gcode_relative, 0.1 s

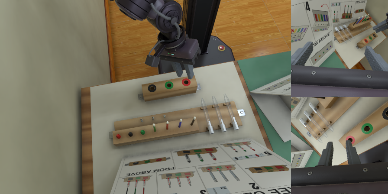R 436 -196 892, 23 26 -94, -54 -77 -34, 26. L 401 180 999, 55 -66 -51, -59 -74 33, 110. Base. Camera 740 -288 1426, -41 -6 -91, 9 99 -11

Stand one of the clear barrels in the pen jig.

T1 G91 G1 X6.9 Y6.7 Z-4.3 A-2.0 B-0.2 C3.7 S26.1
